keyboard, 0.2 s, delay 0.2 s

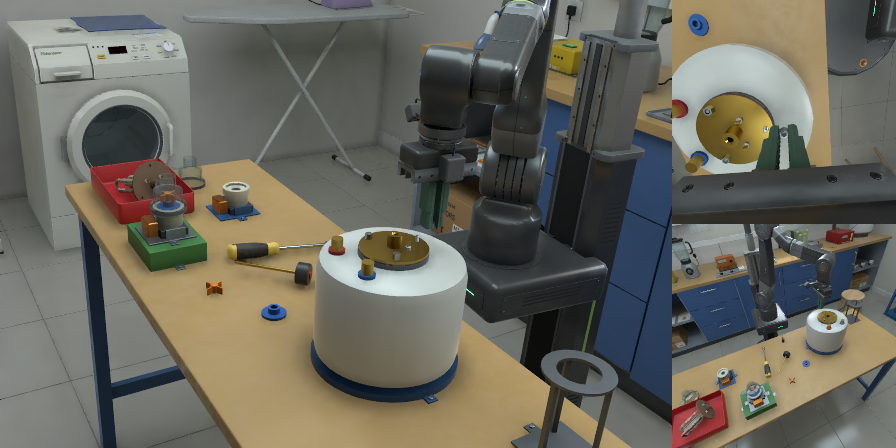R 171 468 1058, 0 100 0, 89 0 45, 9. Camera 698, 2 42 91, 100 -5 0

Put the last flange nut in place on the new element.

> a7 s5 q22 x9
